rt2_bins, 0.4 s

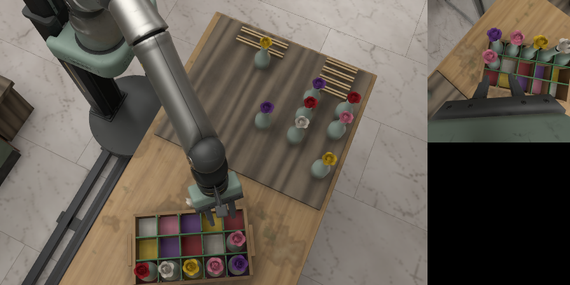R 620 -377 1006, 31 -31 -90, -71 -70 0, 42. Base. Camera 666 -517 1946, -14 30 -94, 91 42 0

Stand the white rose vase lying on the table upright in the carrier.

0 108 138 140 157 158 91 158 128 128 128
